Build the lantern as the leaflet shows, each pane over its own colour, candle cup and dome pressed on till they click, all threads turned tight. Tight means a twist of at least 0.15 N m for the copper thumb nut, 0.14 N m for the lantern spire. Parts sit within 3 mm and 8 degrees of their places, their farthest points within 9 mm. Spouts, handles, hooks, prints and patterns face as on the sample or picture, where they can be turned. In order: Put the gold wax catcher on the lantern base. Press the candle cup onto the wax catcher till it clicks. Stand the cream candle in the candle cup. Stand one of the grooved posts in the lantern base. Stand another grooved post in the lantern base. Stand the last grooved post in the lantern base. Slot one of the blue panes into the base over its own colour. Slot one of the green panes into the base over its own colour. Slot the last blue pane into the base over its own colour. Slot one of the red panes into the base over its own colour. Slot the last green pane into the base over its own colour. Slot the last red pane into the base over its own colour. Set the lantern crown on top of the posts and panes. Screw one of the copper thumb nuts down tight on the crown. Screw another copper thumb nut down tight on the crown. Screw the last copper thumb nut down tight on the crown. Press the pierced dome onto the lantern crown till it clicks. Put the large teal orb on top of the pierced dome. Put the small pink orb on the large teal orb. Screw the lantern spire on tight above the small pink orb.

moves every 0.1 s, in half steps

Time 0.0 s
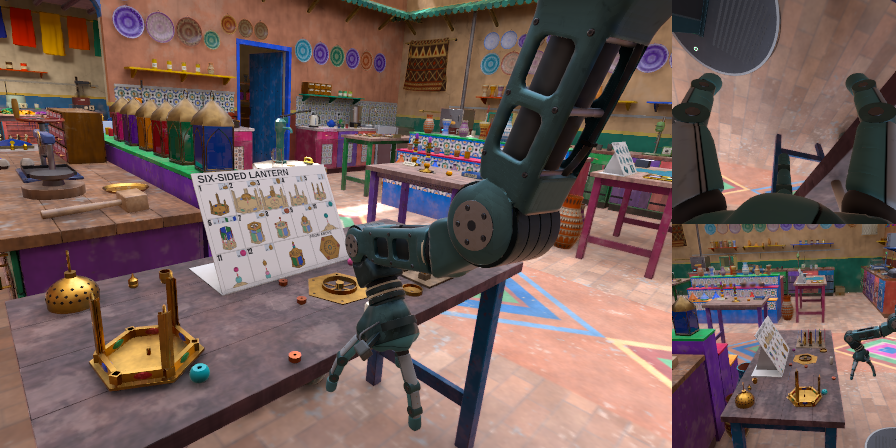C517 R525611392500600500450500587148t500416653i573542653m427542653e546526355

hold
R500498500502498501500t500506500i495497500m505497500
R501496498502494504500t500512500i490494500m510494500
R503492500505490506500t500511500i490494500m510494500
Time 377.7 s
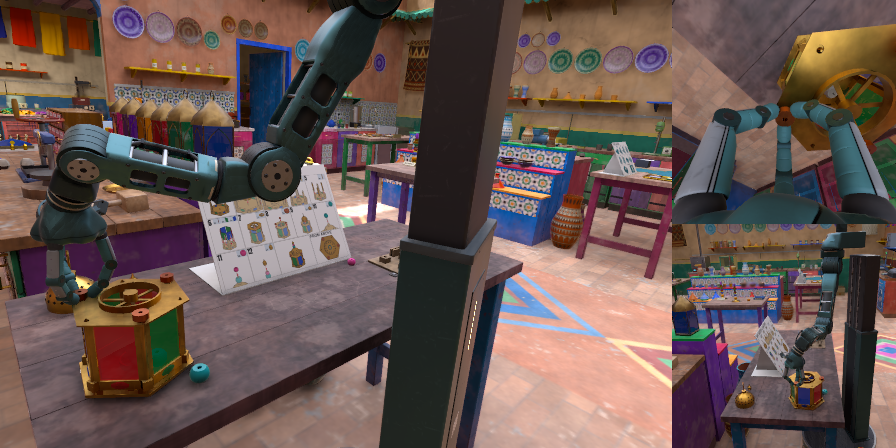C517 R398578400500600499585500447017t500485651i515509651m485509651e472527420

R501498502502576499500
R500498500503558501500
R500498500501530502500
hold
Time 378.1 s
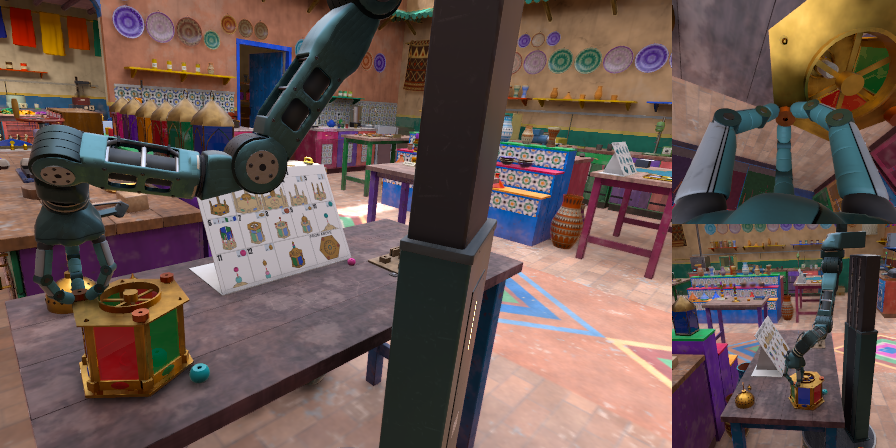C517 R398578400499600500558501418017t500485651i515509652m485509651e467524416

hold
hold
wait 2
R502496499
hold
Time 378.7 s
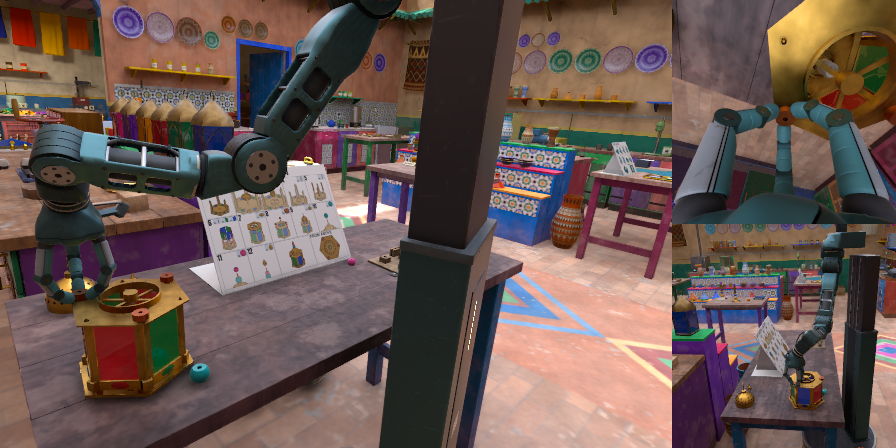C517 R398578400499600500558500418017t500485651i515509652m485509651e467524416

hold
Rt500509496i486492493m513492493
Rt500499500i499500500m501500500
Ri501500500m499500500
Rt500499500i501501500m499501500
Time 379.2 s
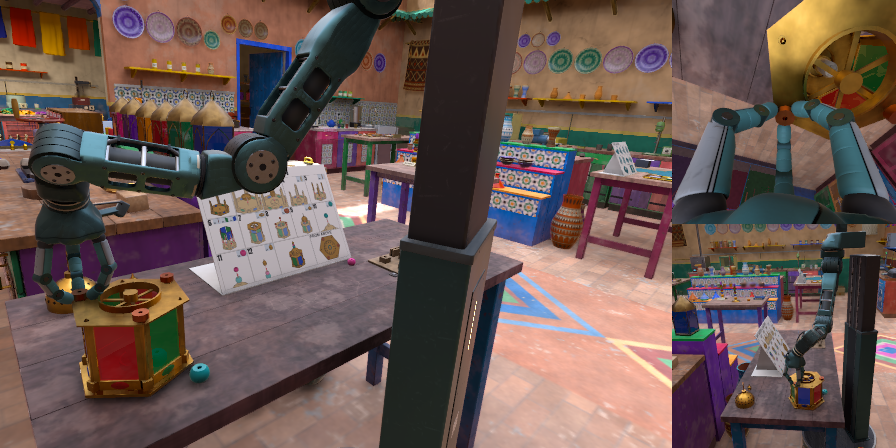C517 R398578400499600500557500418022t500482652i517510652m483510652e467524416

R500498500499502498500t500499499i501501499m499501499
Rt500498499i502501499m498501499
Rt500498499
hold
Rt500498501i501501501m499501501
R501498502t500497501m499501501
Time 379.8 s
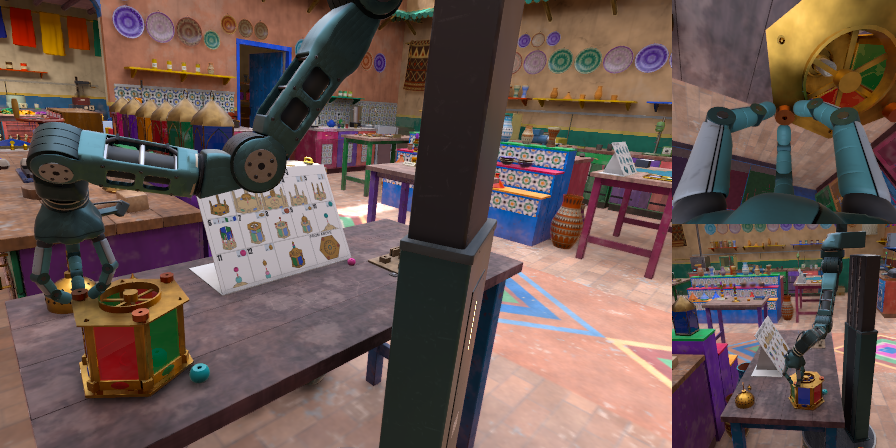C517 R398577400500600500557500418026t500480651i519511652m481511651e467523416

R501494502i501501501
R500486500t500498501
R498468501500498500500m499500500
R497446503500496500500
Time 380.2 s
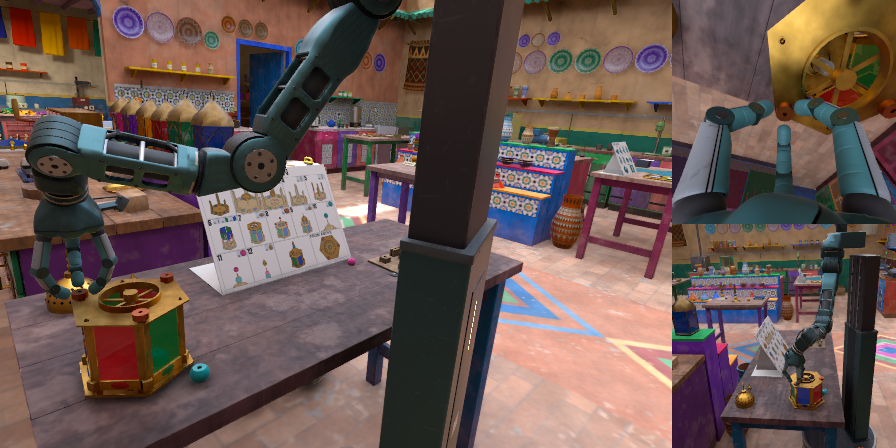C517 R398574400500600500557500418030t500477652i520512653m480512652e466523416

R485438521500492500500
R464442548500488500500
R448450568500484500500t500499500
R443454574500484500500
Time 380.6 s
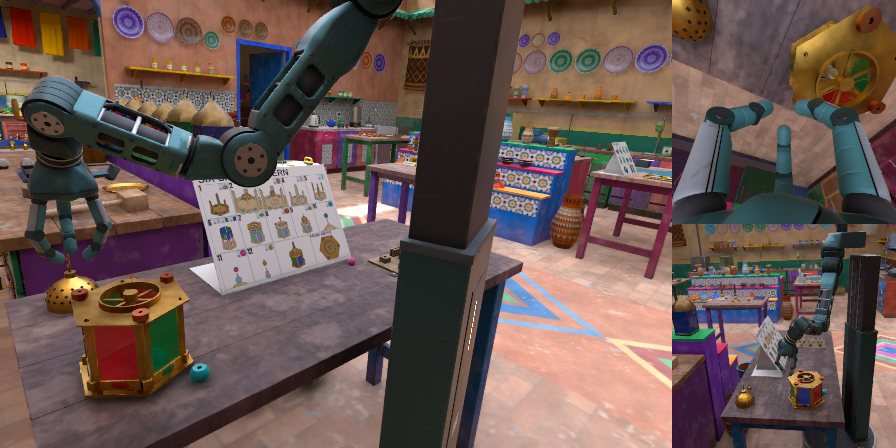C517 R392562409500600500564500423030t500476652i520512653m479512652e462521419

R444454574500484500500
R446454573502484499500
R445452571503484501500
R445452571501484502500
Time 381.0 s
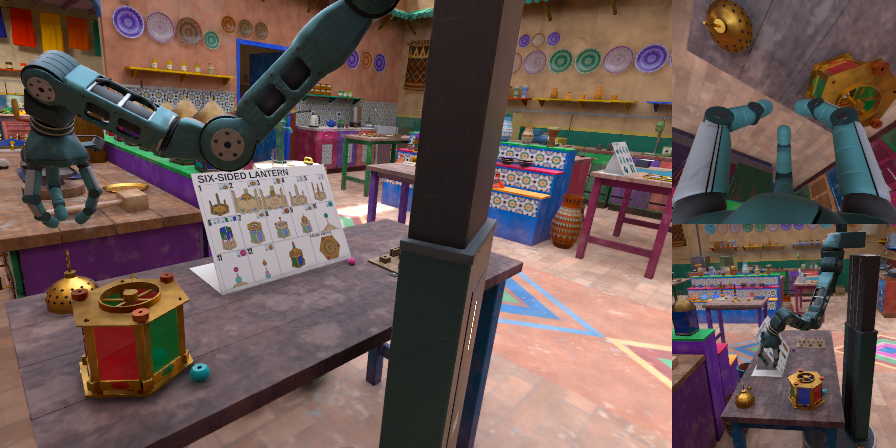C517 R380552424501600500572500431031t500476652i520512653m479512652e453516425

R444452574498484501500
R444454574500484500500
R444452574501484502500
R445454571501484502500
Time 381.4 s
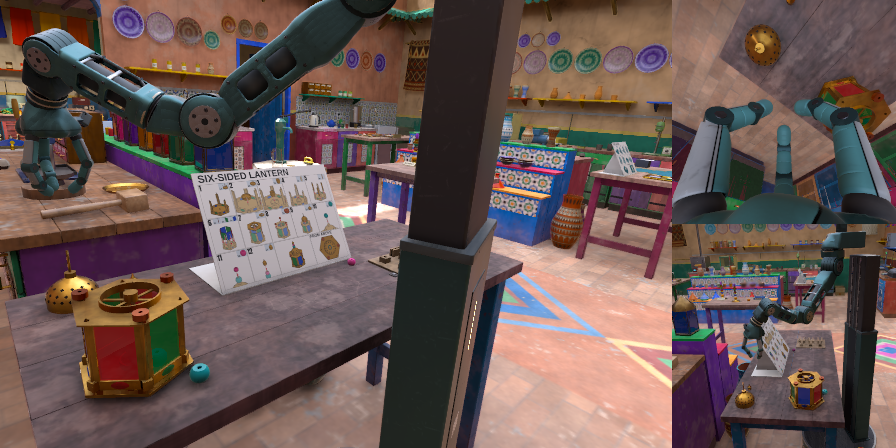C517 R368542440500600500580500440031t500476652i520512653m479512652e444507433

R448454568500484500500
R452458562500486500500
R463466551501490502500
R475478534501492502500
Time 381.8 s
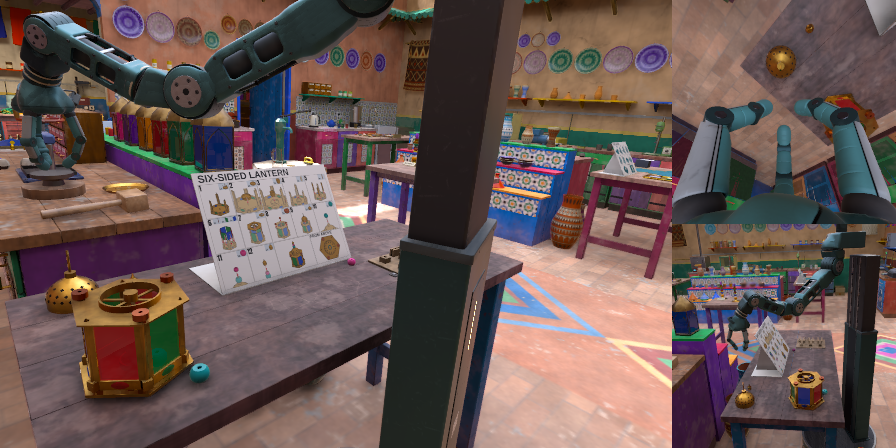C517 R358533453501600500586500449031t500476652i520512653m479512652e435496441

R485488517
hold
R500500500
hold
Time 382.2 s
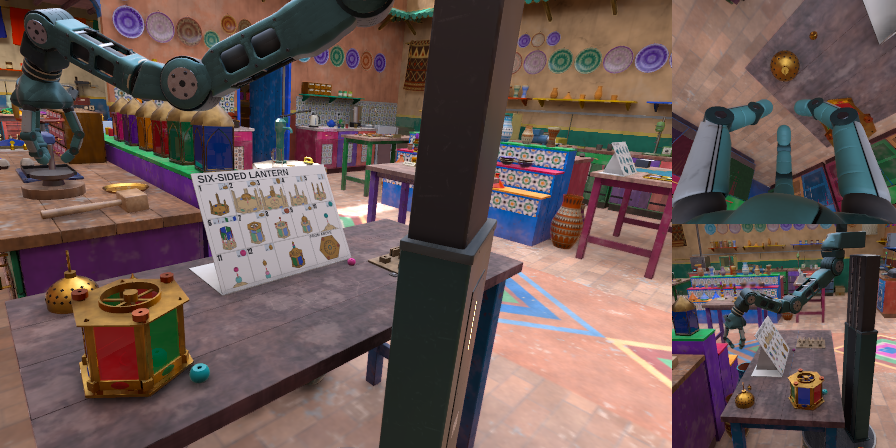C517 R356532455500600500587500450031t500476652i520512653m479512652e434494442

hold
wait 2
R500502500
hold
hold
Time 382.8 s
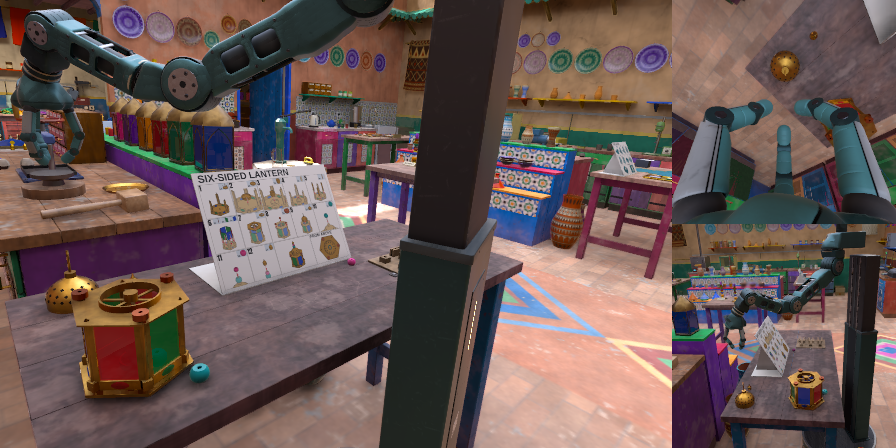C517 R356532455500600500587500450031t500476652i520512653m479512652e434494442

hold
R500502500
R500512500e500510500
R500524500e500524500
R500536500e500538500
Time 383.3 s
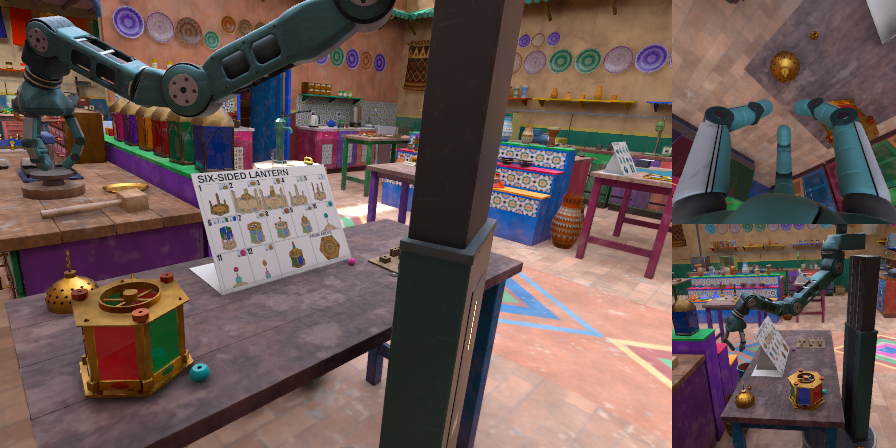C517 R356536455500600500587500450031t500476652i520512653m479512652e434497442

R500546500e501544502
R500552500e503546501
R500548500e501544502
R500542500e500542500
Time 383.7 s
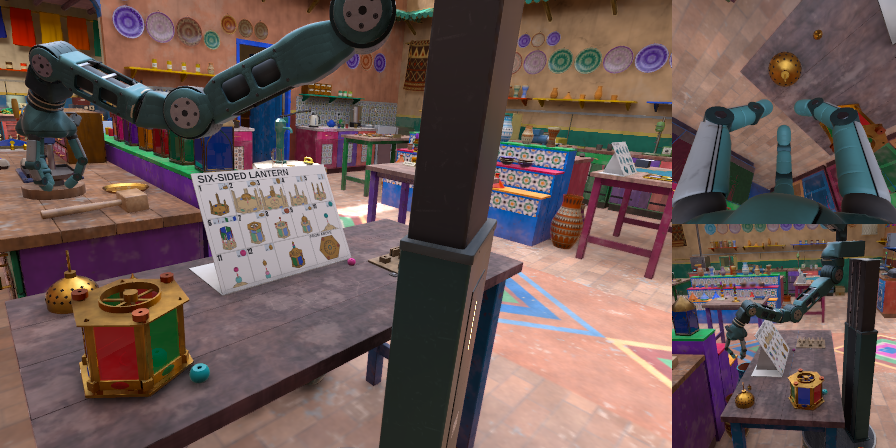C517 R356546455500600500587500450031t500476652i520512653m479512652e435506442

R500540500e500540500
R500538500e500538500
R500536500e498538501
R500540500e500542500
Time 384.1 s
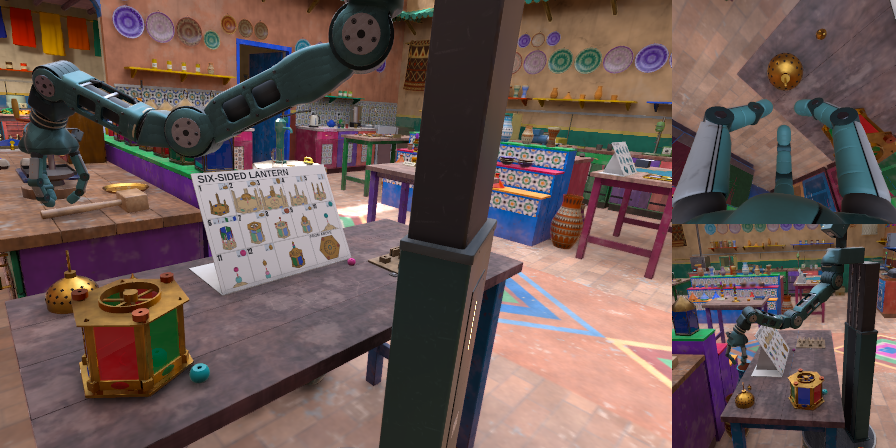C517 R356554455500600500587500450031t500476652i520512653m479512652e435514442

R500542500e500542500
R500540500e501540502
R500538500e500538500
R500538500e500540500
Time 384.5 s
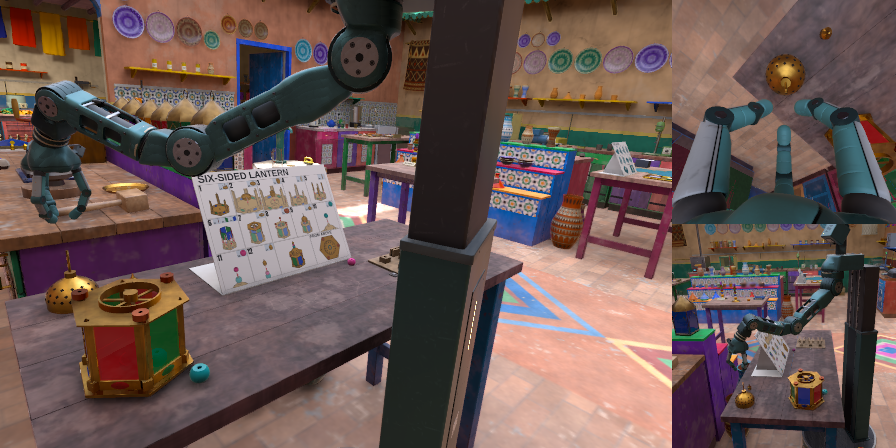C517 R356562455500600500587500450031t500476652i520512653m479512652e435523442

R500540500e498540501
R500540500e498540501
R500534500e498538501
R500522500e498532501
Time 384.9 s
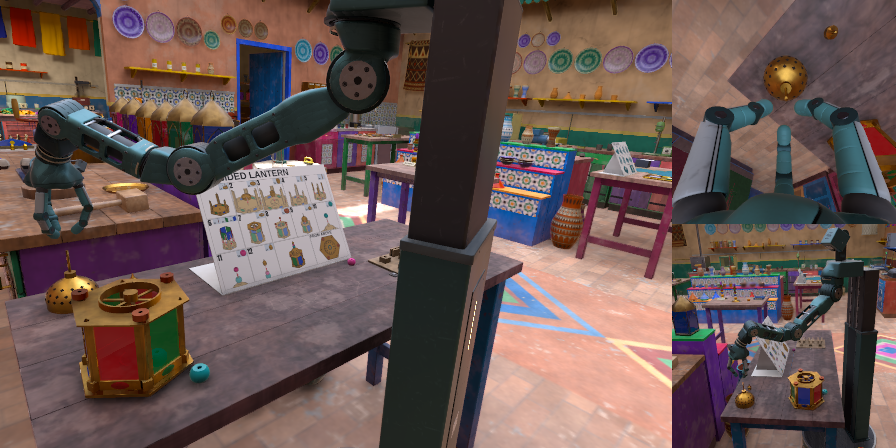C517 R356571455500600500587500450031t500476652i520512653m479512652e434532442

R500510500
hold
hold
R503510501t500497500i503502500m497502500
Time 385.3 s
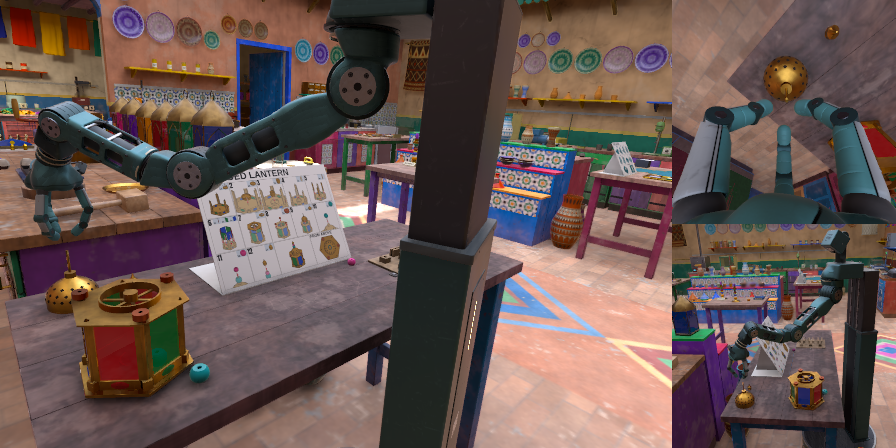C517 R356572455500600500587500450031t500476652i520512653m479512652e434534442

R503522501
R503538501t500498500
R503548501498500501500
R502550499
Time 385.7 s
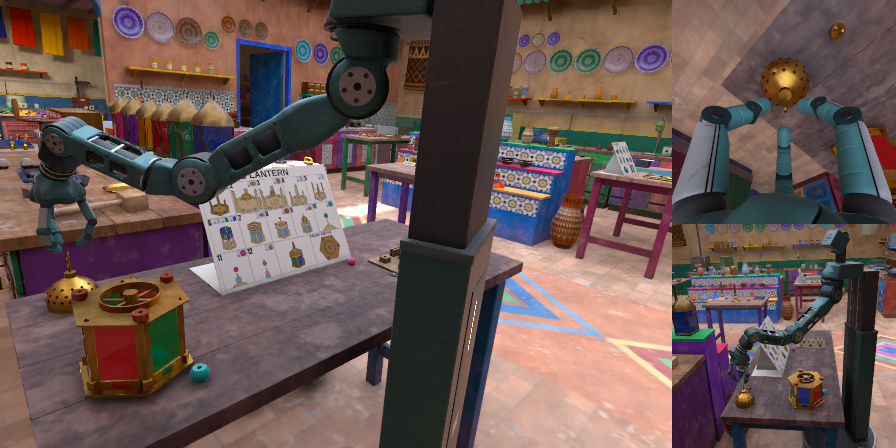C517 R356580455500600500587500450037t500473652i523513653m477514652e436536442

R502548499
R500548500
R500548500
R500544500
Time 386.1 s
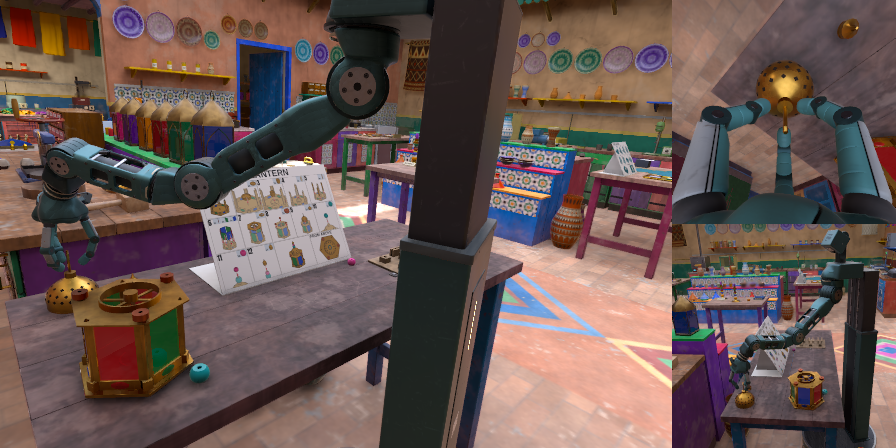C517 R357590455500600500587500450037t500473652i523513653m476514652e437539442

R500538500
R500528500
R500520500
hold
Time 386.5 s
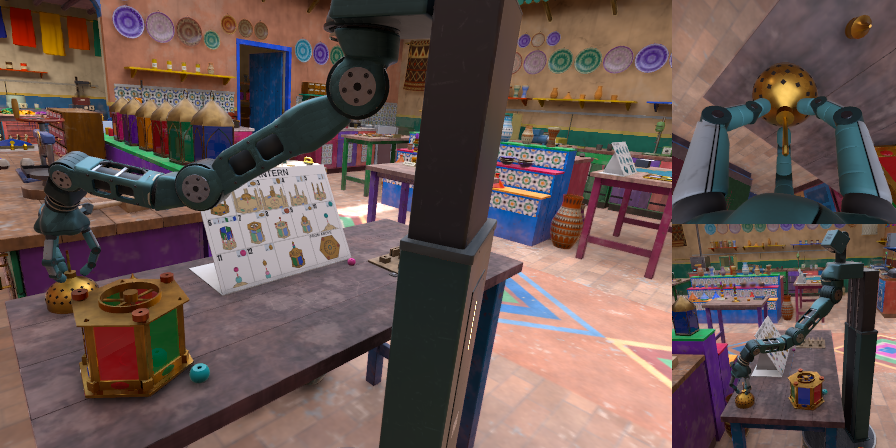C517 R357596455500600500587500450037t500473652i523513653m476514652e438539442

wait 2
R500500500
Rt500503500i497498500m502499500
Rt500505500i495497500m504498500
Rt500505500
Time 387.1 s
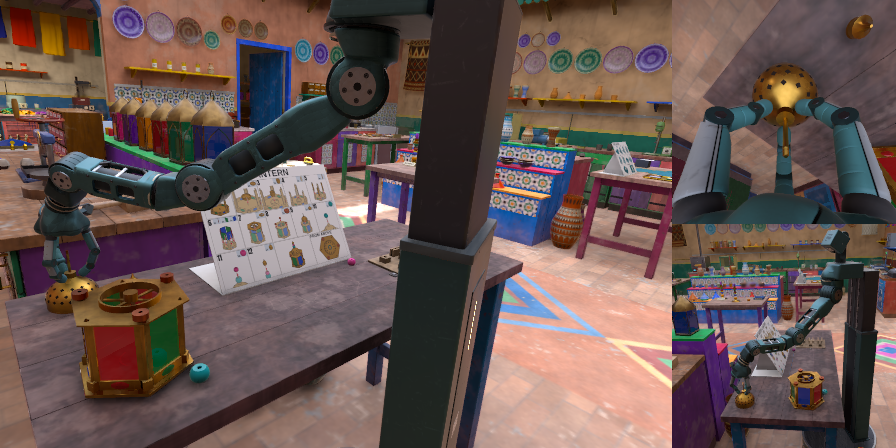C517 R356596455500600500587500450031t500476652i520512653m479512652e438539442

Rt500505500i495497500m504498500
Rt500505500i495497500m504498500
Rt500505500i495497500m504498500
Rt500505500i498499500m504498500
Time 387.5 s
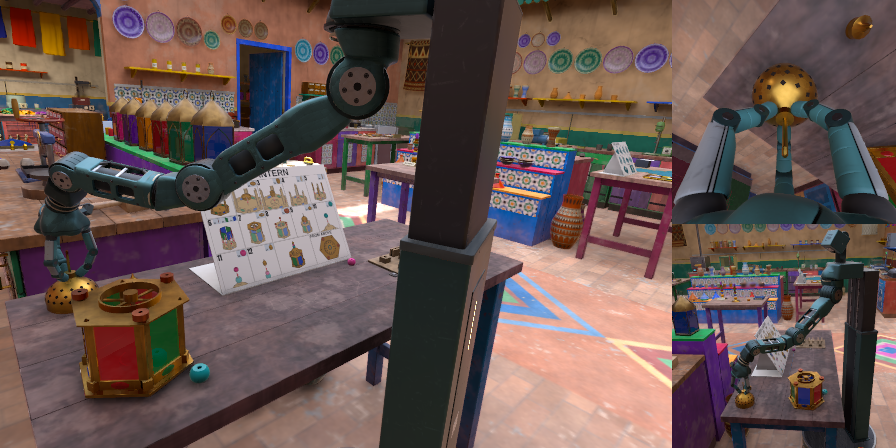C517 R357596455500600500587500450021t500482652i516509653m483510652e438539442

Rt500505500i500500499m504498500
Rt500501500i497498499m501499500
Rt500508496i486492493m511494494
Rt500514492i478488488m518490489
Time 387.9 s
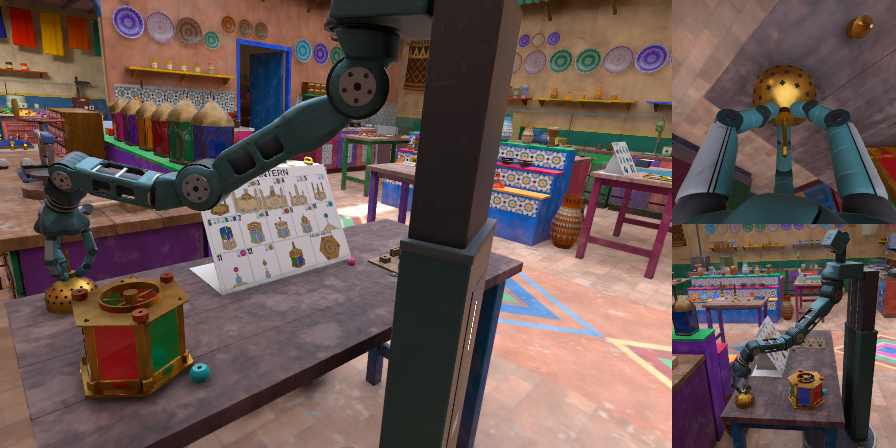C517 R356596455500600500587500450017t500484652i515509653m484509652e438539442

Rm519489489
Rt500514492m519489488
Ri479488487m520489488
Rt500514492
Rt500516491i477487485m522487486
Rt500517490i475486483m524487484
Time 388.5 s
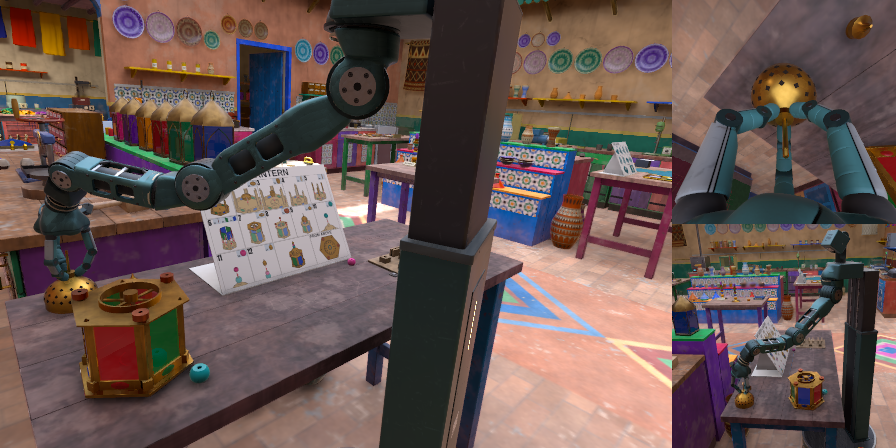C517 R356596455500600500587500450016t500485652i514508652m484509652e438539442

R502500499t500519489i473485481m526486482
R500490500
R500474500
R498444501
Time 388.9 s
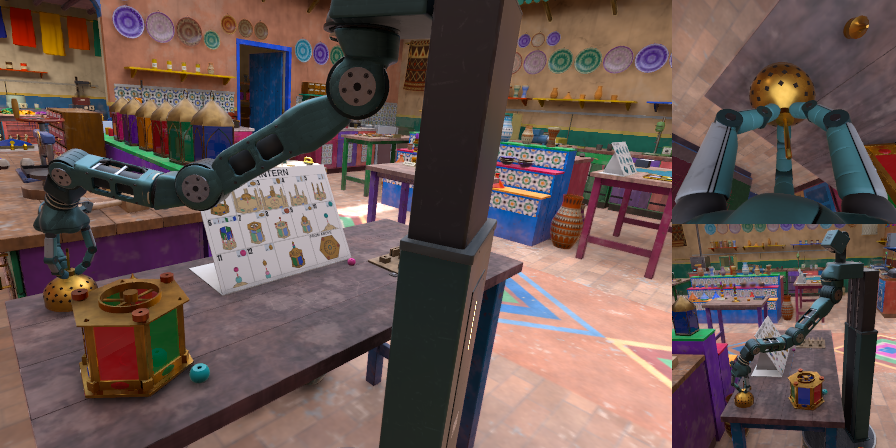C517 R357593455500600500587500450016t500486651i514508652m484509652e438539442

R500420500
R500402500
R500396500
R500398500
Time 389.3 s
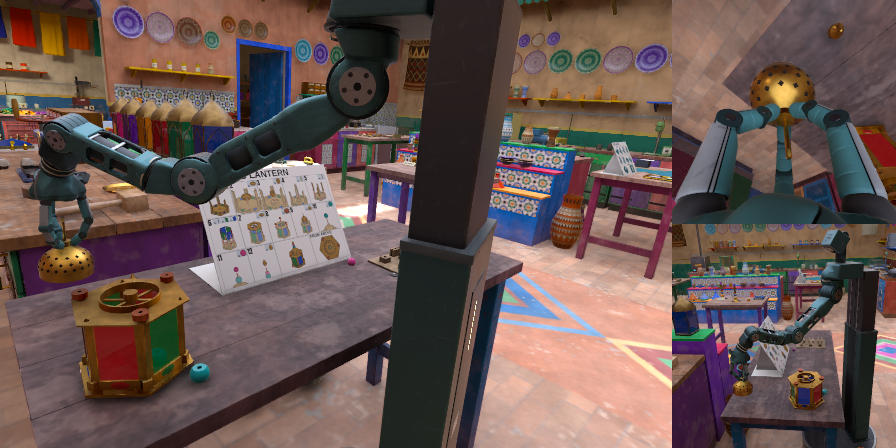C517 R356574455499600500587500450016t500486651i514508652m484509652e435536443

R500412500
R500436500
R500458500
R500480500
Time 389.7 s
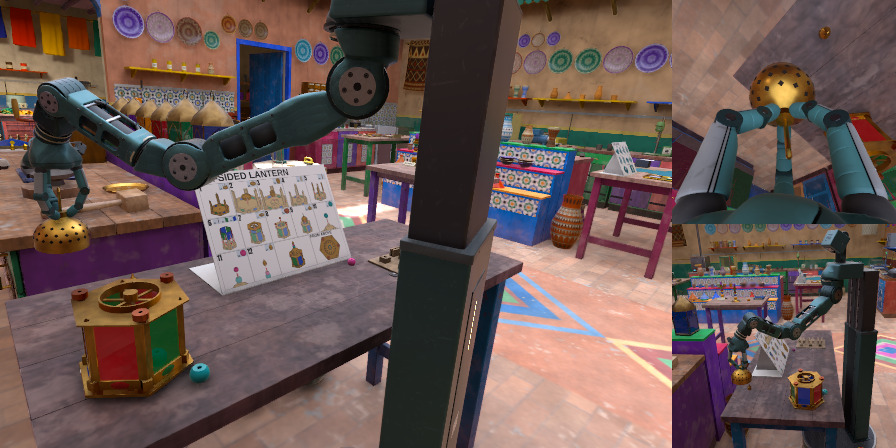C517 R357560455500600500587500450016t500486651i514508652m484509652e432530443

hold
Rt500518490i473486482m526486482
Ri473486482m526486482
Ri473486482m526486482 B499500500
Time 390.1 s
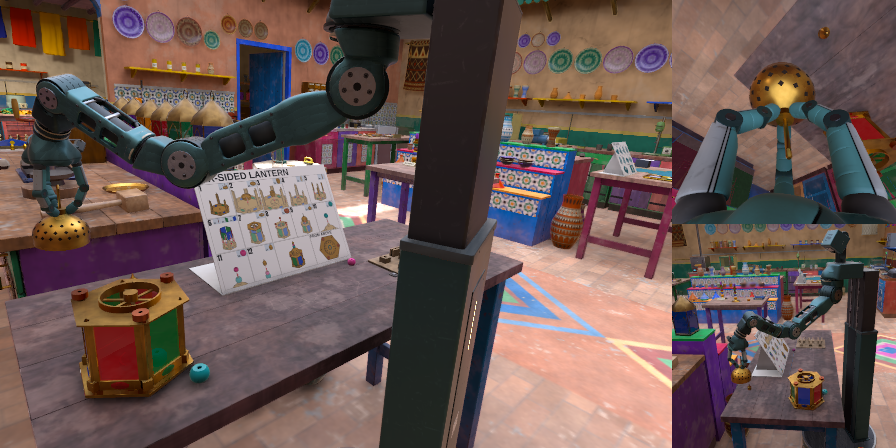C517 R356559455500600500587500450016t500486651i514508652m484509652e432529443

Ri473486482m527486482 B493500496
Ri473486482m527486482 B483500488
Ri473486482m527486482 B470501476
R508494499i473486482m527486482 B458502462
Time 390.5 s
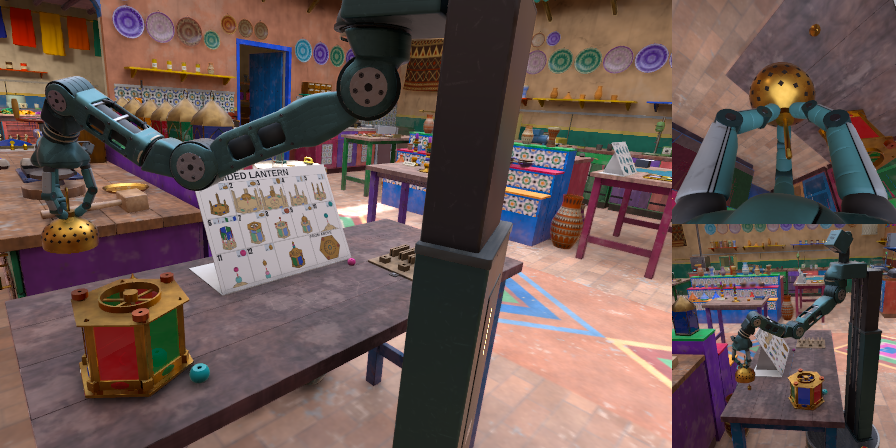C517 R364560455500600500585500448016t500486651i514508652m484509652e438529441

Ri473486482m527486482 B448503454
Ri473486482m527486482 B441504451
Ri473486482m527486482 B437504450
Ri473486482m527487482 B434505450
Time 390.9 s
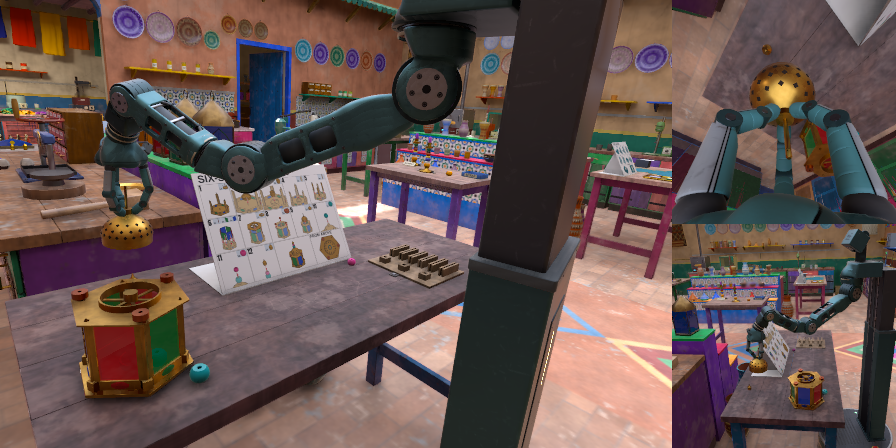C517 R391559463500600499578500438016t500486651i514508652m484509652e461529439

R501498497i473487482m527487482 B434505451
Rt500517491i473487482m527487482 B437505454
Ri473487482m527487482 B444504461
Ri473487482m527487482 B452504468
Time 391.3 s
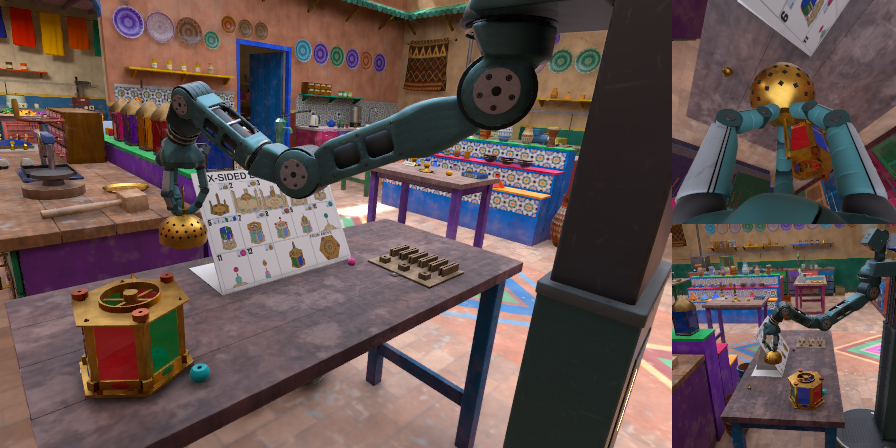C517 R420559467499600500569500428016t500486651i514508652m484509652e486529435

R493504501i473487482m527487482 B462503477
R493504501i473487482m527487482 B473502486
R494502500i473487482m527487482 B486502495
Ri473487482m527487482
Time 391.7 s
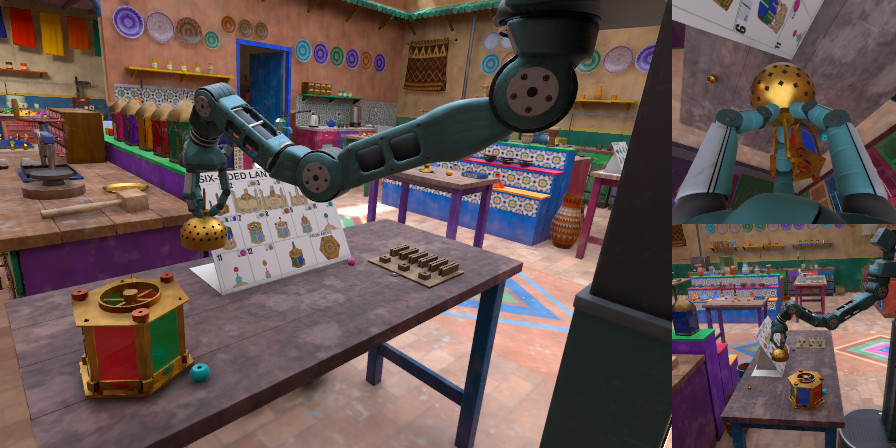C517 R429559465499600500566500425016t500486651i514508652m484509652e496529430

Ri472487482m527487482
Ri472487482m527487482
Ri472487482m527487482
Ri472487482m527487482
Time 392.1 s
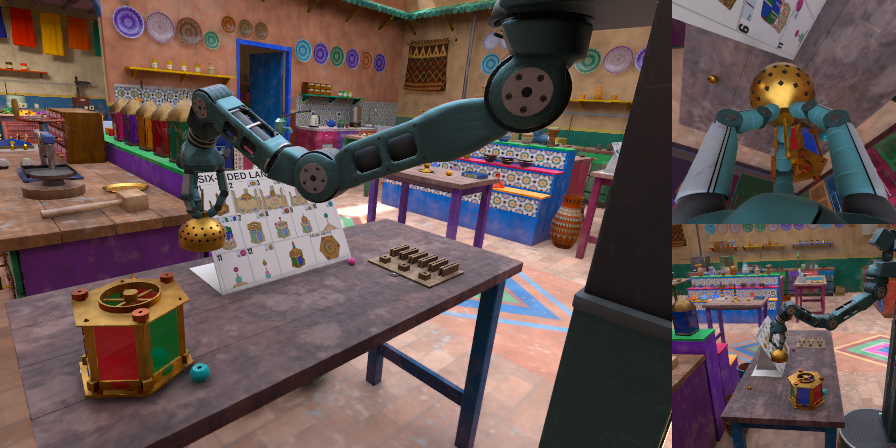C517 R428559466500600500566500425016t500486651i514508652m484509652e496529430

Ri472487482m528487482
Ri472487482m528487482
Ri472487482m528487482
Ri472487481m528487481
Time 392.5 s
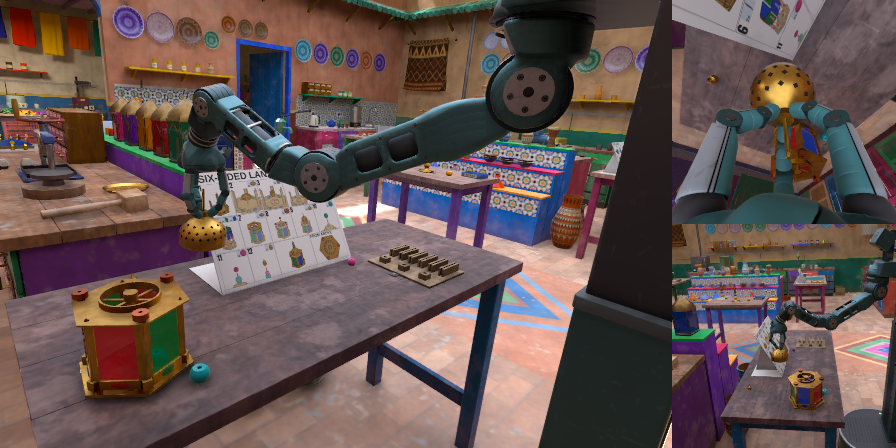C517 R429559466500600500566500425016t500486651i514508652m484509652e496529430

Ri472488481m528487481
R500496497i472488482m528487481 B500500500
R499492490i472488482m528487481
R497486479i472488482m528487481
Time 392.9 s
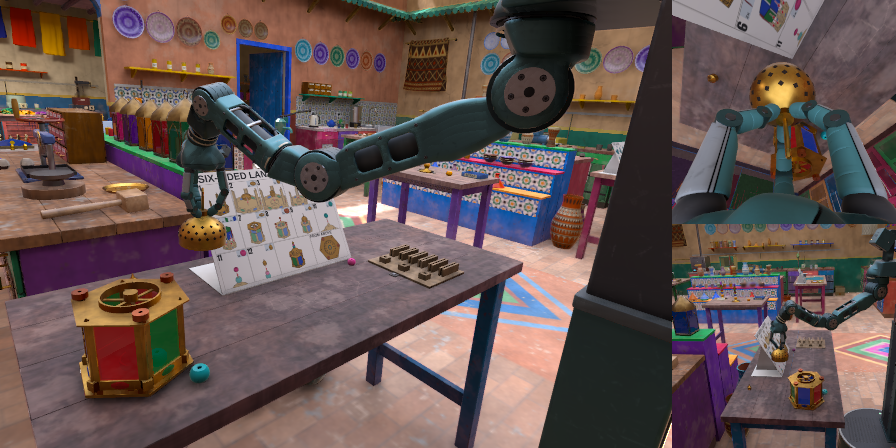C517 R429558465500600500566500425016t500486651i514508652m484509652e496529430

R492474458500498500500i472488482m528487481
R489462440i472488482m528487481
R486456421500498500500i472488482m528487481
R484458413500498500500i472488482m528487481
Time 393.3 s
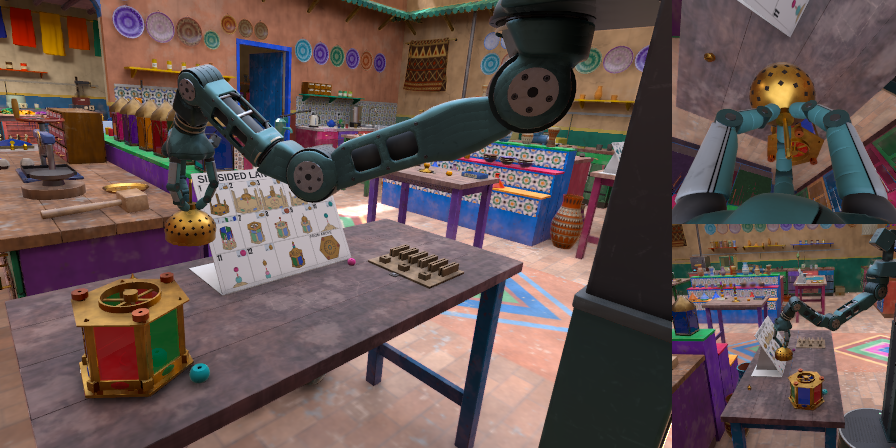C517 R426551451499600500567500426016t500486651i514508652m484509652e493528424

R484464410500496500500i472488482m528487481
R483472406i472488482m528487481
R483478406i472488482m528487481
R481486404499498499500i472488482m528487481
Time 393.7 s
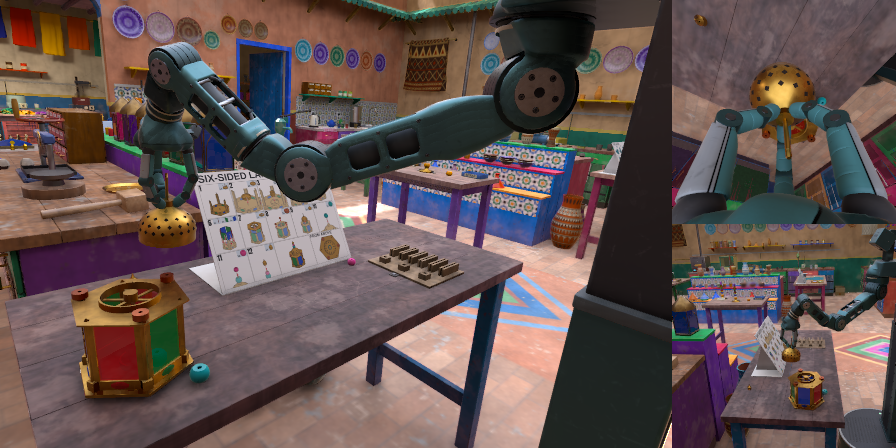C517 R422545431499600500569500427016t500486651i514508652m484509652e489525413

R483498403499496499500i472488482m528488481
R483506403500496500500i472488482m528488481
R483516403i472488482m528488481
R483522408500498500500i472488482m528488481
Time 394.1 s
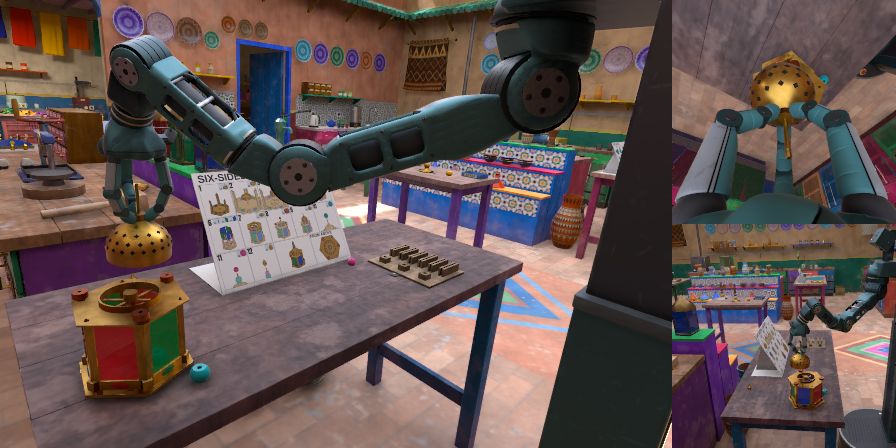C517 R418548410500600500570500429016t500486651i514508652m484509652e488524401

R485532423500496500500i472488482m528488481
R488534441i472488482m528488481
R495534467i472488482m528488481
R499526490i472488482m528488481
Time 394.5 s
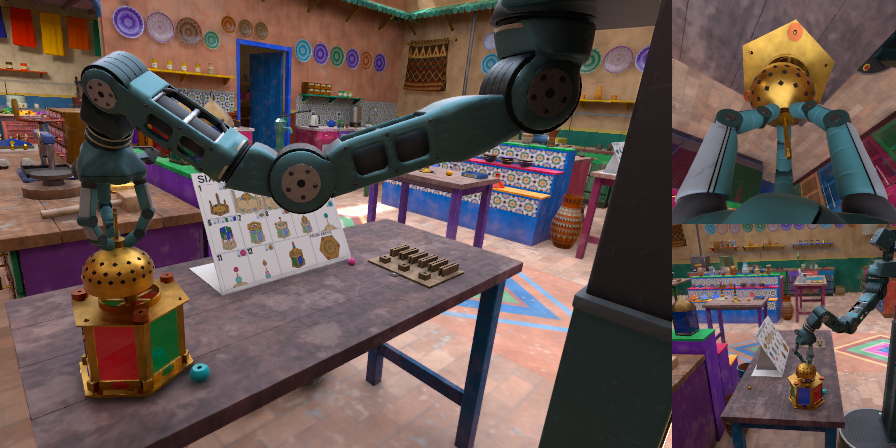C517 R416555400500600500571500430016t500486651i514508652m484509652e488524393

Ri472488482m528488481
Ri472488482m529488481
R501498501i472489481m529488480
Ri472489481m529488480
R501500501t500516491i472489481m529488480
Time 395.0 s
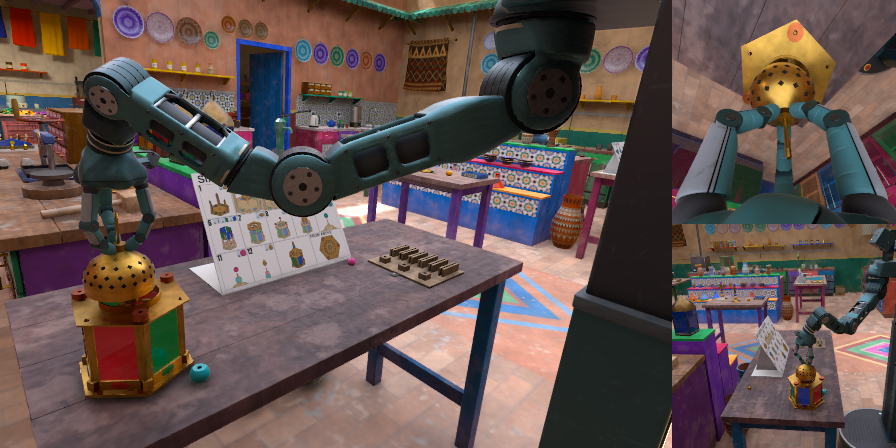C517 R416556400500600500571500430016t500486651i514508652m484509652e489526393

R504504507497500497500i472489481m529488480
R506510513493500493500i472489481m529488480
R506512516493500493500i472489482m529488481
R506512513495500494500i472489482m528488481
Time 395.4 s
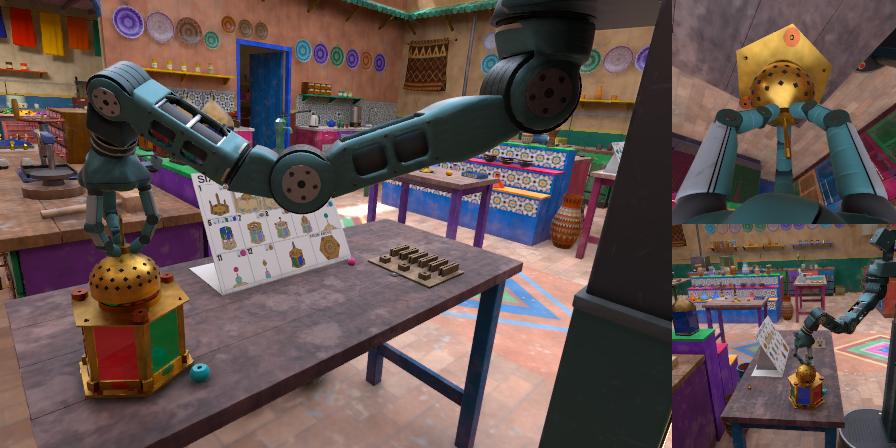C517 R417558402503600497571495430016t500486651i514508652m484509652e489525396

R504514507i472489482m529488481
R501514501i472489481m529488480
R500512500i471489481m529488480
R500510500i471489482m529488481
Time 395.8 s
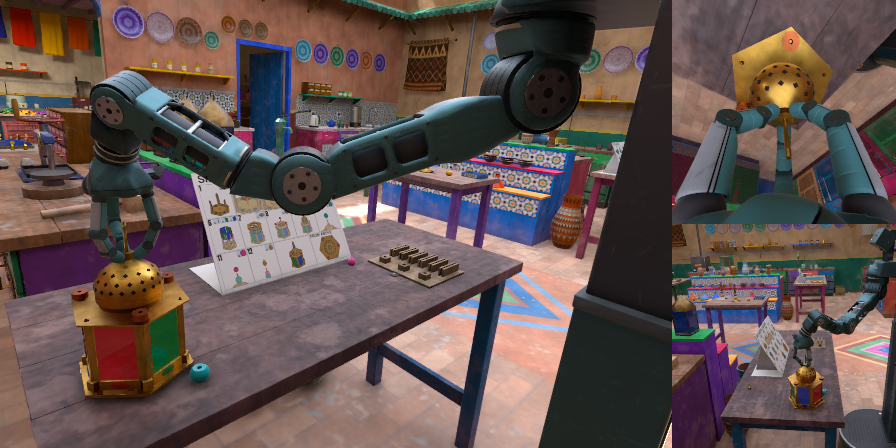C517 R418561403505600495571493430016t500486651i514508652m484509652e489526397

Ri471489482m529488481
Ri471489482m529488481
Ri471489481m529488480
Ri471489481m529488480
Ri471489481m529488480
Ri471489481m529488480
R500502500i471489481m529488480
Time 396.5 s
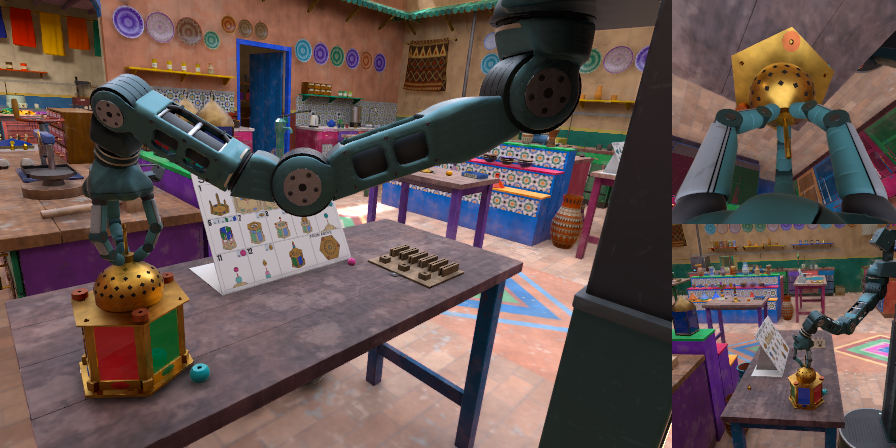C517 R418561403505600495571493430016t500486651i514508652m484509652e489526397

R500504500t500516492i471489482m529488481
R501506499i471489482m529488481
R501508499i471489481m529488480
R500508500i471489482m529488480
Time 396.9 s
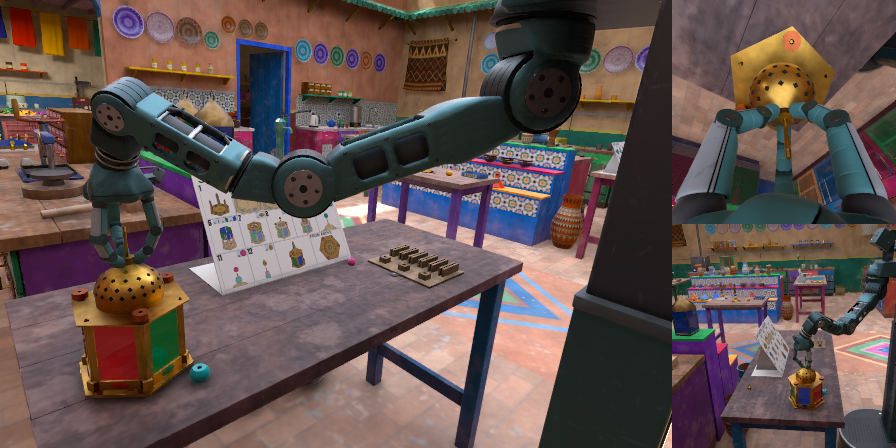C517 R418562403505600496571494430016t500486651i514508652m484509652e489527396

R501510501i472489482m529488480
R501512501i472489482m529488481
Ri472489482m529488481
R500510500500500497500i472489482m529488481
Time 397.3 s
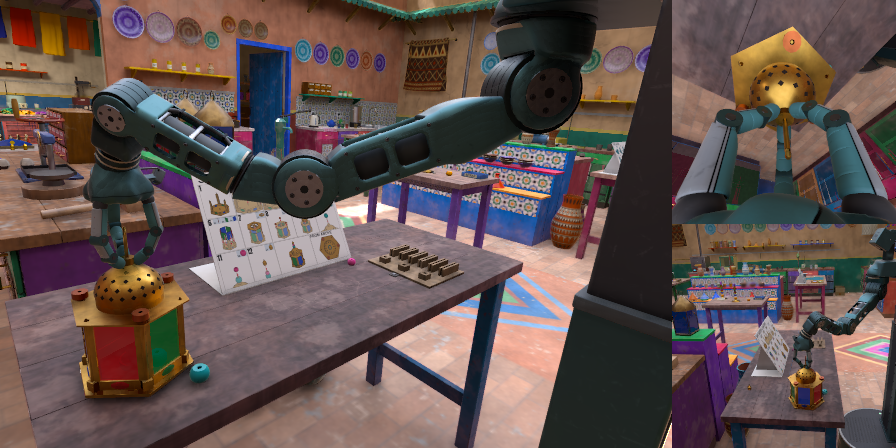C517 R418563403504600496571494430016t500485651i514508652m484509652e489527397

Ri472489482m529488481
Ri472489482m529488481
Rt500515492i474488483m527488482
R501508501t500507497i486495494m514494493
R501502501t500499500i500500501m500500501
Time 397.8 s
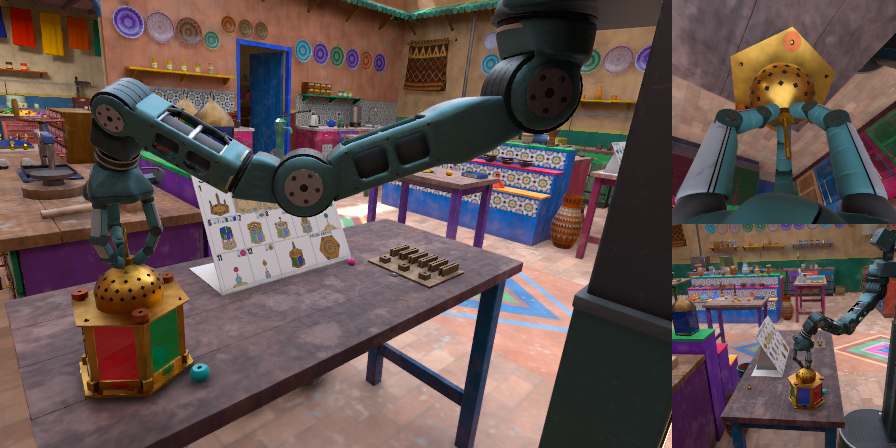C517 R418563403505600496571494430016t500485652i514508652m484509652e489527396

R500498500i501500500m499500500
Rt500499500i501501500m499501500
R503492500t500498500i501501499m499501499
R503480500t500497499i502501499m498501499
